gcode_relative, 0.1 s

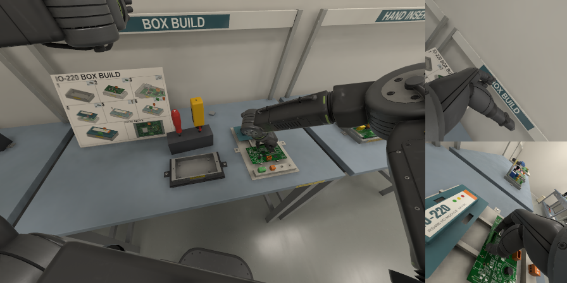R 562 -132 32, 13 5 -99, 35 -94 0, 13, tips 13 21 104, 13 57 105, 5 37 60, -8 33 53, -18 33 48. L 544 245 483, 93 -37 -1, -37 -93 4, 81, tips 13 10 103, 18 -89 104, 3 -89 105, -11 -90 102, -24 -88 86. Base. Camera 132 14 497, 66 11 -74, 17 -99 0

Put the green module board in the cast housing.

T1 G91 G1 X0.5 Y-0.3 Z4.5 A-1.0 B2.7 C0.0 S0.0
T1 M100 (little) 0.1 0.0 -1.1
